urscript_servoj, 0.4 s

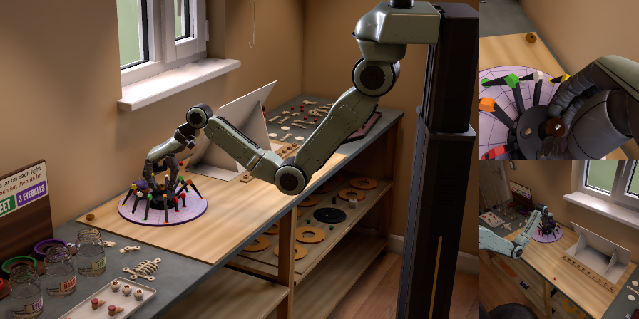R joints 15 28 95 9 -87 -13, 713 -116 85, -1 -1 -100, 100 1 -1, 27, tips 20 34 149, 31 79 150, 8 79 150, -13 49 75. Torso joints 548. Base. Camera 281 1857 979, 9 -92 -37, -100 -10 1
servoj([0.2573, 0.4827, 1.6658, 0.1510, -1.5252, -0.2267])
rq_move(196)
set_thumb([0.020, 0.034, 0.149])
set_index([0.031, 0.079, 0.150])
set_middle([0.008, 0.079, 0.150])
set_ring([-0.013, 0.049, 0.075])
set_torso([0.548])
set_base([0.000, 0.000, 0.0000])

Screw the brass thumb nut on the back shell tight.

servoj([0.3581, 0.6014, 1.4517, 0.5201, -1.6429, -0.8254])
rq_move(195)
set_thumb([0.020, 0.033, 0.148])
set_middle([0.008, 0.080, 0.150])
set_ring([-0.013, 0.049, 0.080])
set_base([0.000, 0.000, -0.0005])
